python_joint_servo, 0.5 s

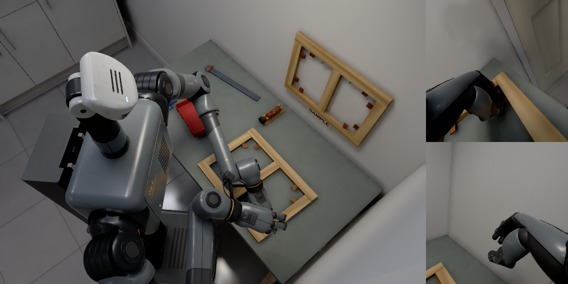R joints 35 46 -80 137 -24 -100 122, 445 -38 293, 52 25 -82, 80 -47 37, 25, tips 17 26 123, 25 67 124, 6 68 124, -13 40 67. L joints 15 46 -65 110 25 -36 15, 407 44 24, -1 -5 -100, -57 82 -3, 2, tips 17 -39 122, 24 -56 123, 6 -59 124, -14 -43 56. Torso joints 787. Base. Camera 333 -320 1226, -9 48 -87, 99 10 -5
right.servo_j([0.608, 0.796, -1.397, 2.389, -0.421, -1.750, 2.124])
right.gripper.move(0.025)
right.move_thumb(0.017, 0.026, 0.123)
right.move_index(0.025, 0.067, 0.124)
right.move_middle(0.006, 0.068, 0.124)
right.move_ring(-0.013, 0.040, 0.067)
left.servo_j([0.258, 0.799, -1.133, 1.923, 0.438, -0.630, 0.262])
left.gripper.move(0.002)
left.move_thumb(0.017, -0.039, 0.122)
left.move_index(0.024, -0.056, 0.123)
left.move_middle(0.006, -0.059, 0.124)
left.move_ring(-0.014, -0.043, 0.056)
torso.move(0.787)
base.move(0.000, 0.000, 0.000)

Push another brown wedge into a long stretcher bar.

right.move_thumb(0.016, 0.025, 0.123)
right.move_index(0.025, 0.068, 0.124)
left.servo_j([0.216, 0.768, -1.126, 1.939, 0.306, -0.680, 0.290])
left.gripper.move(0.000)
left.move_thumb(0.018, -0.044, 0.120)
left.move_middle(0.006, -0.056, 0.123)
left.move_ring(-0.013, -0.042, 0.057)
